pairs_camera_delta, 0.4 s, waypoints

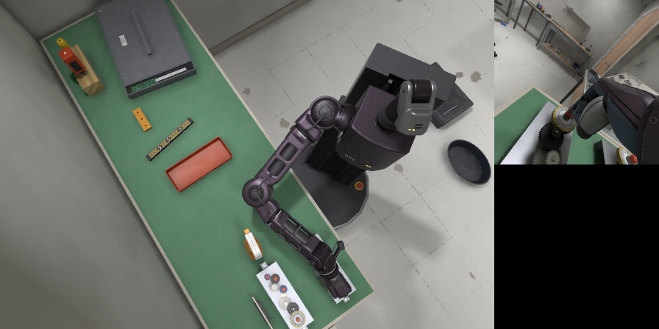R 316 409 1227, 22 44 87, 51 71 -48, 0, tips 18 37 68, 14 40 105, 5 36 63, -8 34 56, -19 32 50. Base. Camera 2234, 0 -25 -97

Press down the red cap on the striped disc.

position x=+0 y=+1 z=+7 rotation rx=+1.2 ry=-0.5 rz=+0.2 thumb thumb_x=+0 thumb_y=+0 thumb_z=+0 index index_x=+0 index_y=+1 index_z=+0 middle middle_x=+0 middle_y=+0 middle_z=+0 ring ring_x=+0 ring_y=+0 ring_z=+0 little little_x=+0 little_y=+0 little_z=+0 | base forward=+0 left=+0 turn_left=+0.0
